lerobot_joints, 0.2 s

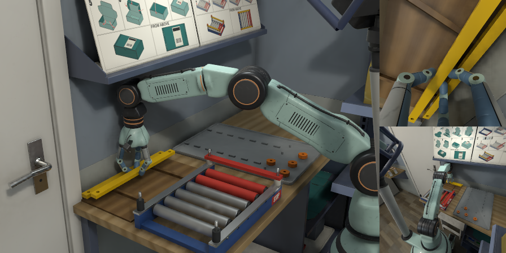R joints -6 45 48 -2 75 18, 639 70 894, 2 -1 -100, 98 -19 2, 25, tips 0 -23 147, 16 11 145, -15 11 145. Torso joints 166. Base. Camera -49 1118 1527, 40 -84 -37, -90 -43 -1
{"j1.pos": -6.5, "j2.pos": 44.5, "j3.pos": 48.3, "j4.pos": -1.8, "j5.pos": 74.9, "j6.pos": 18.0, "grip.pos": 17, "thumb_x.pos": 0.0, "thumb_y.pos": -22.9, "thumb_z.pos": 146.7, "index_x.pos": 15.9, "index_y.pos": 11.1, "index_z.pos": 145.5, "middle_x.pos": -15.3, "middle_y.pos": 11.1, "middle_z.pos": 145.2, "t1.pos": 165.5, "forward.pos": 0.0, "left.pos": 0.0, "turn_left.pos": 0.0}

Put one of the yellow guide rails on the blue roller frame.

{"j1.pos": -7.8, "j2.pos": 36.8, "j3.pos": 63.3, "j4.pos": -4.9, "j5.pos": 60.5, "j6.pos": 21.4, "grip.pos": 7, "thumb_x.pos": 0.0, "thumb_y.pos": -16.1, "thumb_z.pos": 144.4, "index_x.pos": 13.1, "index_y.pos": 6.9, "index_z.pos": 143.8, "middle_x.pos": -11.8, "middle_y.pos": 6.9, "middle_z.pos": 143.3, "t1.pos": 165.6, "forward.pos": 0.0, "left.pos": 0.0, "turn_left.pos": 0.0}
